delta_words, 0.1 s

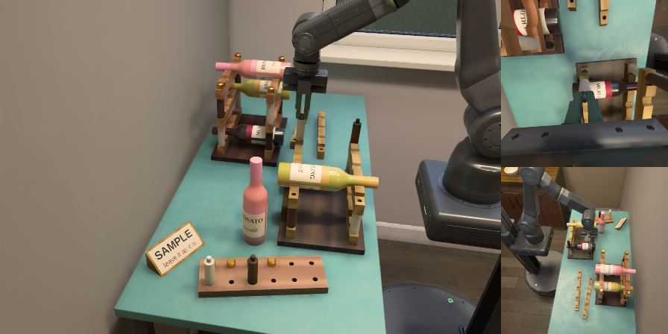R 145 531 1063, -1 100 1, 99 1 -15, 9. Base. Camera 757, 1 55 83, 100 -1 0

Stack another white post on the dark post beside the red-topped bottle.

R right 1 down 12 tipaway 0 close 9 B500500500
